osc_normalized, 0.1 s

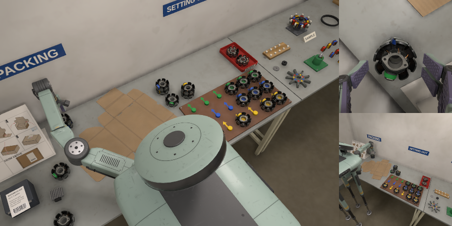R 848 245 82, 0 0 -100, -83 56 0, 93. Base. Camera -119 190 1225, 48 -31 -82, -55 -83 0

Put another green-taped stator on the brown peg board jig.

[0.005, 0.001, -0.052, 0.000, 0.000, 0.000, -0.55, 0.000, 0.000, 0.000]
